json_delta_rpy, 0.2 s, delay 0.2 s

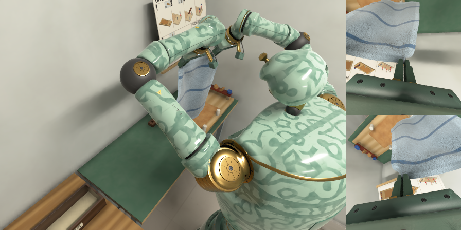R 506 -105 461, 58 4 -81, -6 100 0, 4. L 495 68 462, 58 4 -82, -7 100 0, 5. Base. Camera -127 533 882, 61 -43 -67, -53 -84 6

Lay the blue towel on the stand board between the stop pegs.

{"right": {"position": {"x": 19.0, "y": -33.3, "z": -3.1}, "rotation": {"roll": 0.0, "pitch": 0.0, "yaw": 4.6}, "grip": 0.00}, "left": {"position": {"x": 5.9, "y": -36.3, "z": -3.2}, "rotation": {"roll": 0.3, "pitch": 0.3, "yaw": 4.4}, "grip": 0.06}}
